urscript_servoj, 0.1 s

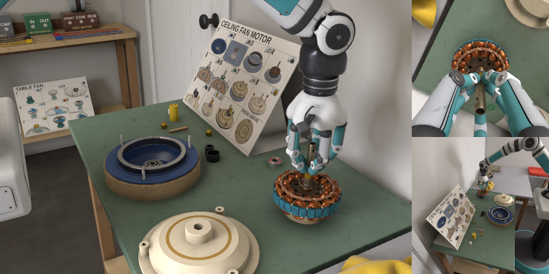R joints 13 40 86 0 54 -87, 655 -137 114, 0 0 -100, 27 96 0, 12, tips 0 -14 147, 14 -5 147, 8 11 148, -8 11 147, -13 -4 148. Torso joints 661. Base. Camera 197 -640 511, 38 80 -46, 90 -43 -1
servoj([0.2284, 0.7030, 1.4950, 0.0038, 0.9375, -1.5230])
rq_move(236)
set_thumb([0.000, -0.014, 0.147])
set_index([0.014, -0.005, 0.147])
set_middle([0.008, 0.011, 0.148])
set_ring([-0.008, 0.011, 0.147])
set_little([-0.013, -0.004, 0.148])
set_torso([0.661])
set_base([0.000, 0.000, 0.0000])

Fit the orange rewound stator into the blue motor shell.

servoj([0.2282, 0.7039, 1.4948, 0.0040, 0.9374, -1.5228])
rq_move(255)
set_thumb([0.000, -0.007, 0.143])
set_index([0.004, -0.002, 0.141])
set_middle([0.001, 0.002, 0.141])
set_ring([-0.002, 0.002, 0.141])
set_little([-0.002, -0.001, 0.141])
set_base([0.000, 0.000, 0.0001])
